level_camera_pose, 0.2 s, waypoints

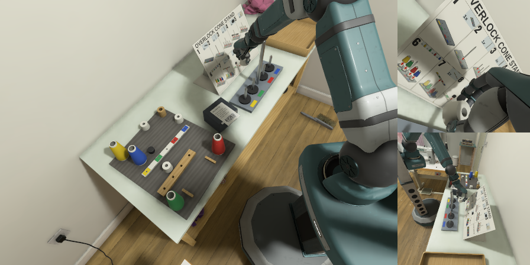R 137 671 833, 21 97 12, -55 1 84, 33, tips 15 22 124, 21 69 125, 4 69 125. Base. Camera 1636, -10 83 54, 99 11 0
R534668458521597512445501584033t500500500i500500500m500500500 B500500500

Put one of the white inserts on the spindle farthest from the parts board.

R535665470521597513447500585018t500505499i500496499m500499499
